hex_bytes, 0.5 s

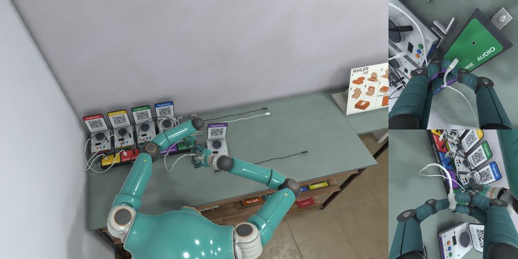R -23 1203 732, -63 55 55, 10 -64 76, 8, tips 0 -15 129, 12 10 130, -12 11 130. L -88 1320 884, -40 91 14, 67 39 -63, 0, tips 0 4 142, 12 -11 147, -12 0 141. Base. Camera 1388, -1 80 59, 100 1 0

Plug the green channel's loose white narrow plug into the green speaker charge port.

800800800800800800FFF800800800800800800800800800812826864800800800FF7800800800800800800800800800800800800
